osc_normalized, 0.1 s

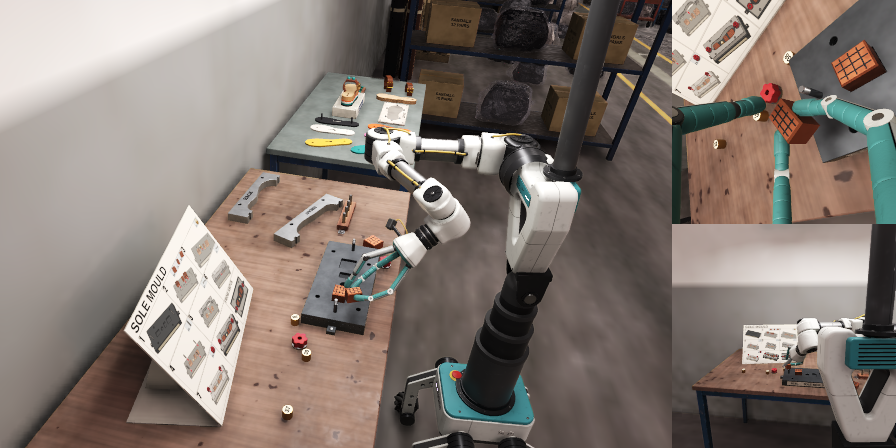R 487 174 120, 73 27 -63, -59 -21 -78, 28, tips 0 -26 199, 15 7 200, -17 7 201. Base. Camera 527 1080 900, 2 -84 -55, -100 -6 7

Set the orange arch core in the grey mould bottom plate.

[0.023, -0.162, -0.011, 0.002, -0.002, -0.129, 0.85, 0.000, 0.000, 0.000, 0.000, 0.000, 0.000, 0.000, 0.000, 0.000, 0.000, 0.000, 0.000]
